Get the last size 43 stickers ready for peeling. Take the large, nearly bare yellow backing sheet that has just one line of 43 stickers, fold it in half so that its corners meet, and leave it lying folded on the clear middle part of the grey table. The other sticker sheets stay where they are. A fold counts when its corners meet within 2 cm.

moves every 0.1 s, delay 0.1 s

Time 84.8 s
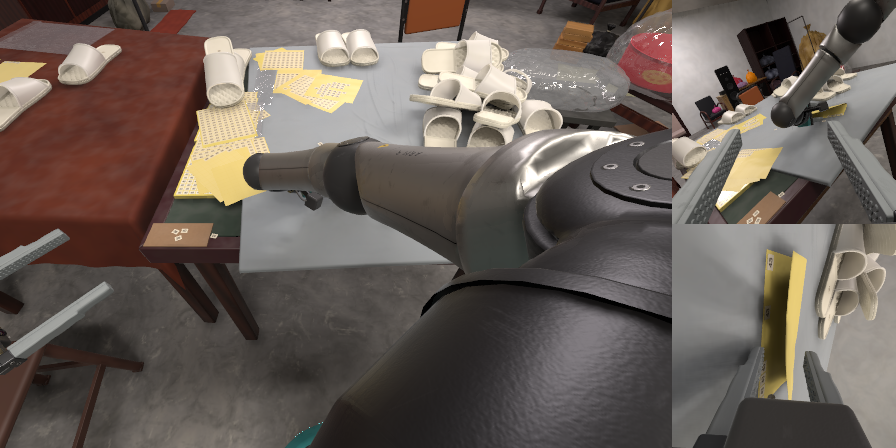C551 R513626378584542534539409516037e505566319 L423582300565500576573529438080e410575193

hold
R502499502500500501500
R503497503501499501500
R506497504
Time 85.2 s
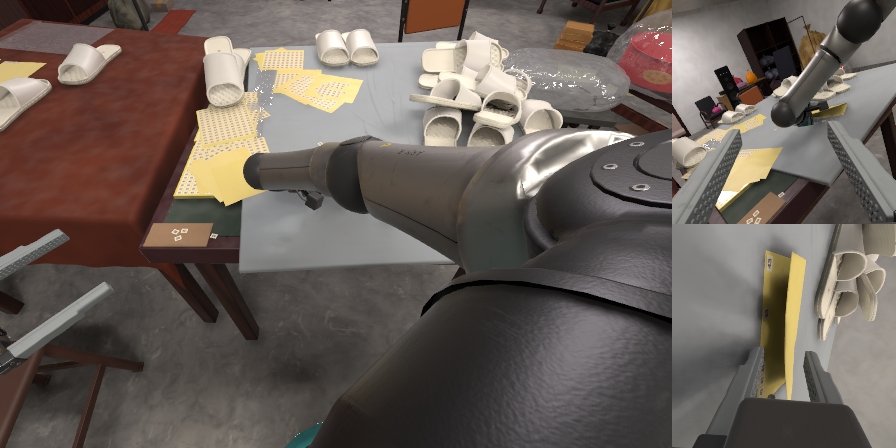C551 R514626379584543534540410516037e506566319 L423582300565500576572529438080e410575192

R509499504500500500496
R513500505
R514502506500500500493
R515503506
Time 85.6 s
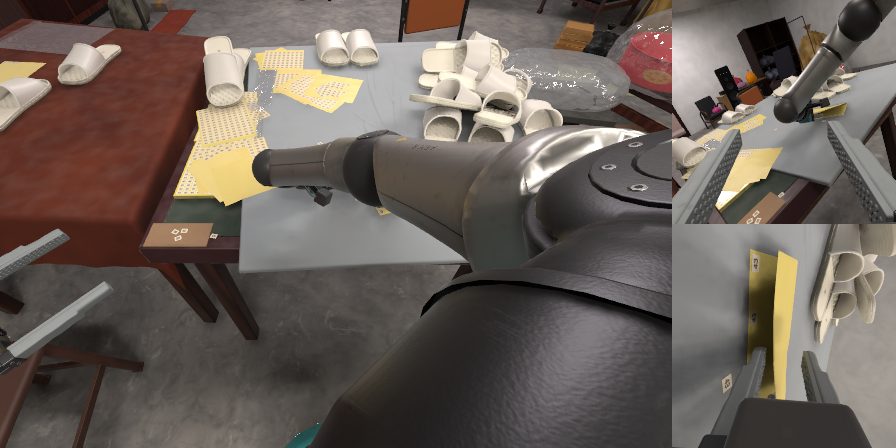C551 R518626381584543534540410516029e511565321 L423582300565500576572529438080e410575192

R514503506500500500494
R514503506
R513504505500500500495
R511503504
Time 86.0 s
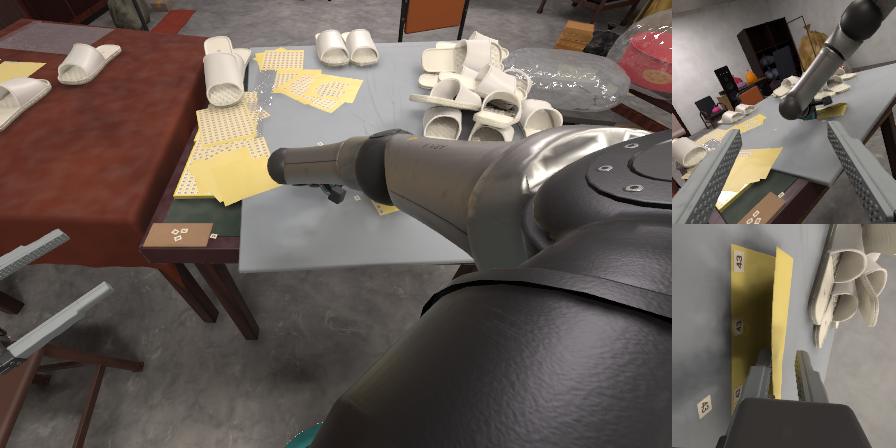C551 R524627383584543534540410516017e515565322 L423582300565500576572529438080e410575192

R509503504500500500497
R506503503
R504502502
hold
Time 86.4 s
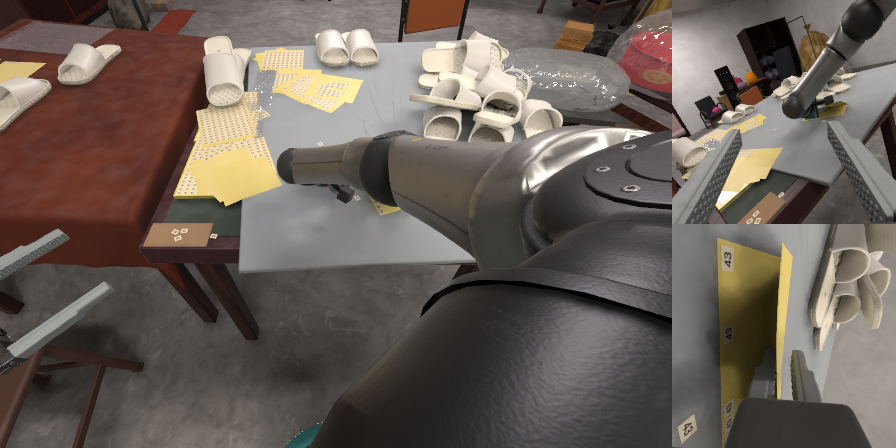C551 R528628385584543534540410516013e516566322 L423582300565500576572529438080e410575192

hold
hold
R499501500500500500495
R499502500500500500487
R499502500
